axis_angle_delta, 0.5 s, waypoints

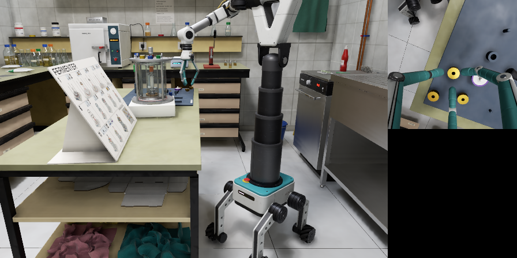R 94 -560 877, 0 0 -100, 69 -73 0, 38, tips 0 -26 199, 22 13 199, -21 13 199. Base. Camera 1223 870 1157, -61 -74 -30, -77 64 0

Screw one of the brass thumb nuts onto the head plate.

position: 0.3 -0.2 -3.6; rotation: 0.08 -0.15 0.99 0.6; gripper: 3.8; thumb: 0.0 0.0 0.0; index: 0.0 0.1 0.0; middle: 0.0 0.0 0.0
